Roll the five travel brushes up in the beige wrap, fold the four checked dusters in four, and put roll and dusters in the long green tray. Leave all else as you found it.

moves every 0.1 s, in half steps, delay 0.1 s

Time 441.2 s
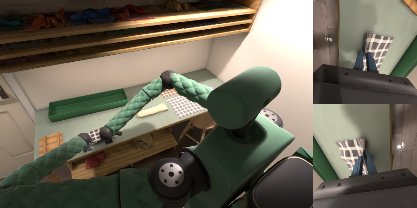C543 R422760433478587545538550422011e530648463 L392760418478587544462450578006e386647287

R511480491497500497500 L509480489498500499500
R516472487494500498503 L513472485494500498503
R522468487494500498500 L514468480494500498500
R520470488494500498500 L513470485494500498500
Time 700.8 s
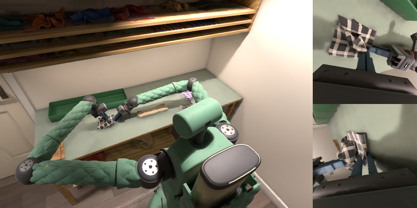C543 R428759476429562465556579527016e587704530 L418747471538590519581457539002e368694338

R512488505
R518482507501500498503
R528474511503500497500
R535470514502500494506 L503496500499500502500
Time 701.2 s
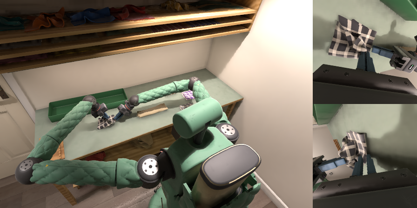C543 R431756477430563466556578528012e589703530 L418747471538590519581457539002e368694338

R541468520504500493500e526478504 L503498500495500509500e497502513
R547468522506500490500e529470503 L503502500491500516500
R559466527506500487500e537468503 L509506502488500524500e499488547
R569466533506500484505e546466502 L515508505487500528500e502480559
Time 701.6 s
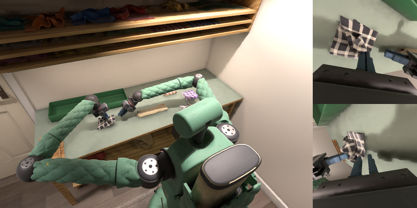C543 R440750482434568468561573530018e596696531 L419748471531594515584466541002e368694340

R574464534509500484500e547464501 L519508508485500530500e502476565
R572470533509500484500e543470500 L520512507485500530500
R560476528507500485500e535474499 L516510506485500530500
R550484525506498487503e523484498 L512510505487500528500
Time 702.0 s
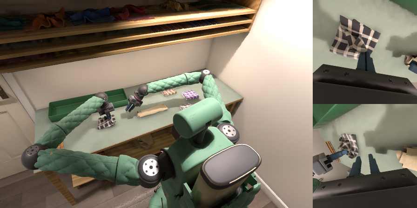C543 R456743489443577473570563534023e609686531 L422750473510599505589489544002e369689352

R544488522505498488500e520490498 L512512505487500528500
R543488518503500490500 L515512505487500528500
R539492515505500491500 L513514503486500525500
R537490516505500491503 L513512503486500525500
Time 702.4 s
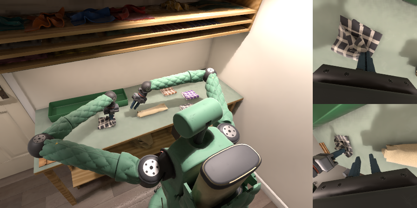C543 R465741494449583475574556536026e616681530 L424754474489599495589512544002e371685365

R534492516505500491500 L510510503487500528500
R531494513505500491500e507492498 L509508502487502528500
R526494512505500491500e504488498 L507506501488500526500
R523494510504500493500e497490497 L507504501489500525500
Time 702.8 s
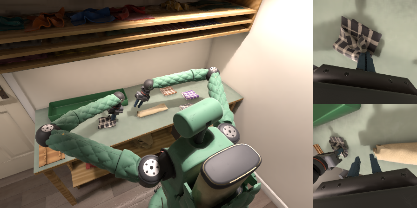C543 R472740497455587478578550538029e620678530 L426757475469594485585534541002e374682378

R513494503502500494500e497498500 L504500501493500515500
R506496500 L503498500
L500496497499500502500
hold
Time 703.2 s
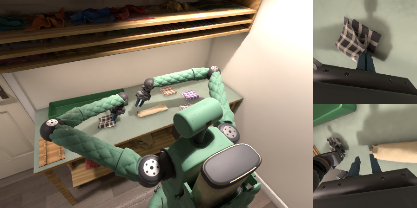C543 R474740498458589479580546539029e621676529 L426758475461590481581543540002e376680385

hold
L503498500
hold
L503498500500504500500
L503496500500516503500
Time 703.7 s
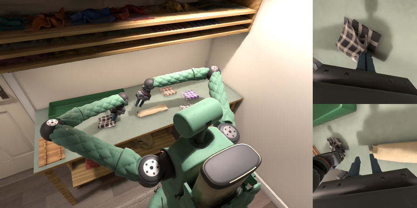C543 R474740498458589480580546539029e621676529 L426758475461590481581544539002e376680385

L501496498499526504500
L501498498499528504500
L503498500500528503500e502496501
L503498500500530503500
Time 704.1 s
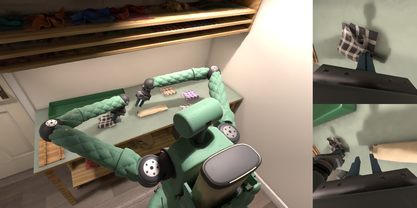C543 R474740498458589480580546539029e621676529 L426758475456589488586546523002e376680384

L503498500499530504500
L503498500499530504500
L504496501499530504500
L504496501500528503500
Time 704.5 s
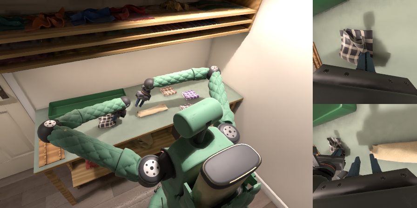C543 R474740498458589480580546539029e621676529 L426758475452588499587548503002e376678382

L504498501500524503500
L501498498500514503500
hold
L503496500
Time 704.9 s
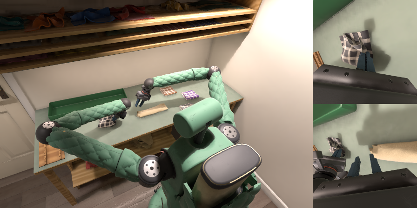C543 R474740498458589480580546539029e621676529 L427758475450587506586550491002e375678379

hold
hold
L501498498500486497500
L501498498500474494500
L503498500501470493500e506504521
